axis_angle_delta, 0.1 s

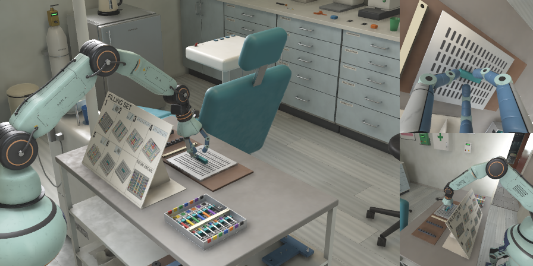R 648 -54 54, 24 -15 -96, -3 -99 15, 29, tips 0 -22 146, 20 11 147, -20 11 147. Base. Camera -466 -1467 1015, 56 70 -44, 77 -63 -3

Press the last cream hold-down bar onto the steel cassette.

position: 0.0 0.8 -0.1; rotation: 0.31 0.95 0.00 1.0; gripper: 2.8; thumb: 0.0 0.1 0.0; index: -0.1 0.0 0.0; middle: 0.1 0.0 0.0
base: 0.0 0.0 0.0
